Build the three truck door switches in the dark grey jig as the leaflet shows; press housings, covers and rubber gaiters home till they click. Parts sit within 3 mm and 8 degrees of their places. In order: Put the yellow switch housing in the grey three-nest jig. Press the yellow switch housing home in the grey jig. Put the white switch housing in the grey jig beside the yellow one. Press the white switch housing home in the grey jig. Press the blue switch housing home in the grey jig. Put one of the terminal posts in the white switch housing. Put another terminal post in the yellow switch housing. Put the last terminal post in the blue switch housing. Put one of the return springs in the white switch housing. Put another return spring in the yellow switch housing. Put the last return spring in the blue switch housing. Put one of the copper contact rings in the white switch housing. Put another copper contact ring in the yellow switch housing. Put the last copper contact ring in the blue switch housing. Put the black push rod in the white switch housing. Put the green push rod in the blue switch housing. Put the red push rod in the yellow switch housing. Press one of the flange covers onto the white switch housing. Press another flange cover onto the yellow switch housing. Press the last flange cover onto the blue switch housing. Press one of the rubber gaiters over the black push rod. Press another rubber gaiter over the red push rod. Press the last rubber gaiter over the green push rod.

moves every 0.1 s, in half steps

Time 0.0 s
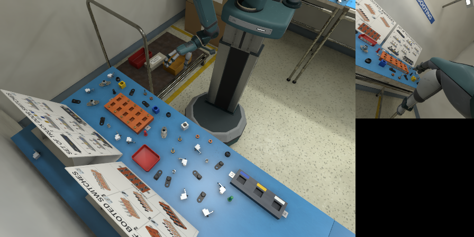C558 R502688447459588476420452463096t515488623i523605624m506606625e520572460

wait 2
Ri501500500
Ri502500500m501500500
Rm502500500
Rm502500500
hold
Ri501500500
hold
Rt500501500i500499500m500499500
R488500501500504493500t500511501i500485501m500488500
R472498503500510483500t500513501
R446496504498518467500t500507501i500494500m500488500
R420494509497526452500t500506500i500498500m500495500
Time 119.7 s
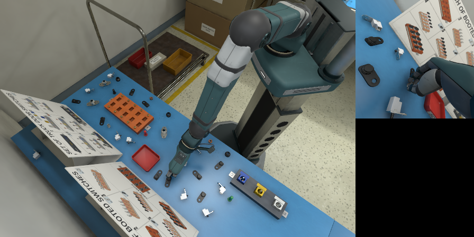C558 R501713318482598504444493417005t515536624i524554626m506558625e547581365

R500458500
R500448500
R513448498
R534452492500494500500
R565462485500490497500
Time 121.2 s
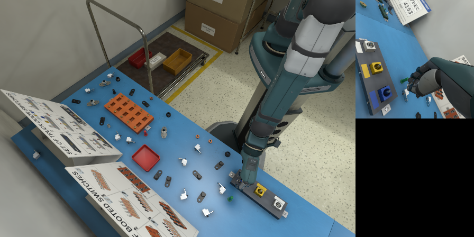C558 R565694302487599496481493402005t515536624i524555626m506558625e582558357

R616502470499476496500
R591512476499482498500
R557524486499488498500
R528524494
R513512498
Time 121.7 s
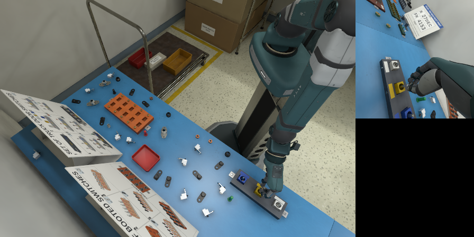C558 R585697298489599493495493400005t515536624i524555626m506558625e592561352

R504504499
hold
hold
R503508500
R505518504
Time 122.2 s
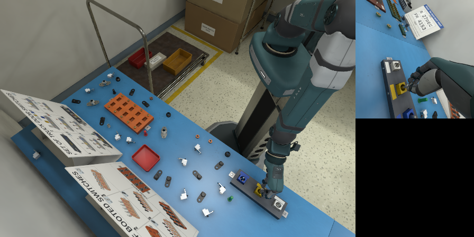C558 R586698297489599493495493400005t515536624i524555626m506558625e593563351

R504520502
R501520502500500500500
R501522502
R501524502
R500516500
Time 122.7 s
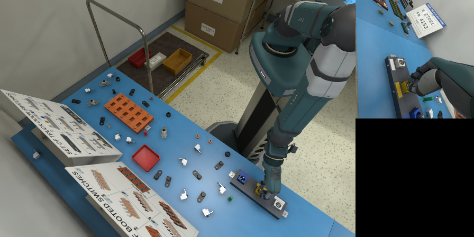C558 R586704298489599493495493400005t515536624i524555626m506558625e593568348

hold
hold
hold
Rt501502500i500499500
Rt500499500i500499500m500499500
